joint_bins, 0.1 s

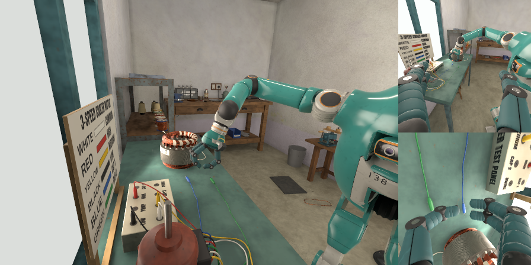R joints 59 103 -50 111 76 -59 55, 497 -477 88, 38 -16 -91, 87 -29 41, 16, tips 0 -17 129, 12 16 130, -12 16 130. L joints 56 40 7 99 -56 86 -137, 460 123 307, -16 -99 -7, -99 16 -3, 126, tips 0 75 145, 12 -74 147, -12 -74 147. Torso joints 424. Camera 885 -20 405, -61 -74 -29, -78 63 3

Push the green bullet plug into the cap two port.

129 122 126 126 133 113 117 33 128 128 128 128 128 128 128 128 128 128 128 128 128 128 128 128 255 128 128 128 128 128 128 128 128 128 128
